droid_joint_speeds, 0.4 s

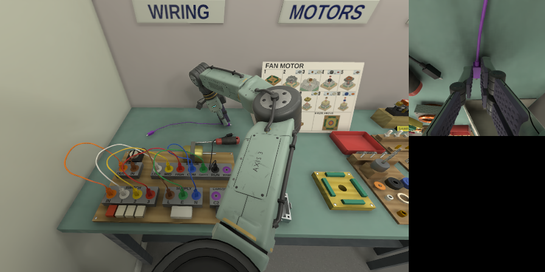R joints 32 109 -106 72 92 -97 128, 844 -81 30, -1 -45 -89, 100 -4 1, 10. Torso joints 619. Base. Camera 239 2 503, 73 2 -69, 2 -100 0

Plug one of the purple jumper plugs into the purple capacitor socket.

[0.26, 0.14, 0.48, -0.22, 0.52, -0.05, -0.26, 1.00, 0.000, 0.000, 0.000, 0.000]
